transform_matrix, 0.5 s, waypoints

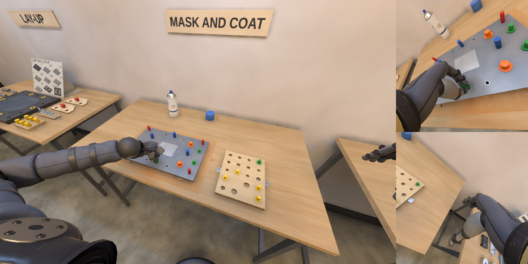R 460 -370 278, 0 0 -100, 100 0 0, 96, tips 15 -12 123, 21 106 124, 4 106 125, -13 107 122, -28 104 102. L 464 353 53, 1 -1 -100, -98 -22 0, 4, tips 16 -37 125, 23 -55 125, 7 -57 126, -10 -43 56, -22 -42 51. Base. Head 18 41. Camera 130 26 594, 71 23 -66, 31 -95 0
right matrix: 0.000 1.000 -0.001 0.460 1.000 0.000 0.000 -0.370 0.000 -0.001 -1.000 0.278; gripper: 0.096; thumb: 0.015 -0.012 0.123; index: 0.021 0.106 0.124; middle: 0.004 0.106 0.125; ring: -0.013 0.107 0.122; little: -0.028 0.104 0.102
left matrix: 0.216 -0.976 0.006 0.464 -0.976 -0.216 -0.007 0.353 0.008 -0.004 -1.000 0.053; gripper: 0.004; thumb: 0.016 -0.037 0.125; index: 0.023 -0.055 0.125; middle: 0.007 -0.057 0.126; ring: -0.010 -0.043 0.056; little: -0.022 -0.042 0.051
base: 0.000 0.000 0.000
head: 0.311 0.721

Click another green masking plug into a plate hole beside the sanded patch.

right matrix: 0.000 1.000 0.000 0.460 1.000 0.000 0.000 -0.370 0.000 0.000 -1.000 0.278
left matrix: 0.217 -0.976 0.007 0.464 -0.976 -0.217 -0.006 0.353 0.007 -0.005 -1.000 0.044; gripper: 0.000; thumb: 0.014 -0.050 0.121; index: 0.022 -0.051 0.124; middle: 0.006 -0.048 0.122; little: -0.021 -0.042 0.051
